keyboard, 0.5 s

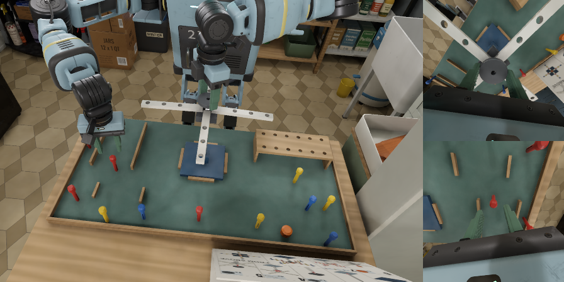R -255 663 541, 0 100 0, -98 0 -18, 42. L 24 499 592, 0 100 0, 42 0 -91, 54. Base. Camera 1630, 5 75 66, 100 -7 0

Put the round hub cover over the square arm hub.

L> f11 x9
